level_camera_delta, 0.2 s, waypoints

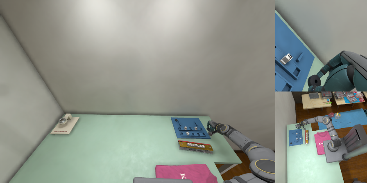R 563 689 459, 15 98 15, 14 -18 97, 12, tips 13 21 104, 13 54 105, 6 37 56. Base. Camera 1577, 0 58 81, 100 0 0

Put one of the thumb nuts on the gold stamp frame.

R480498444501500499488t501510497i502490497m500500498 B500500500
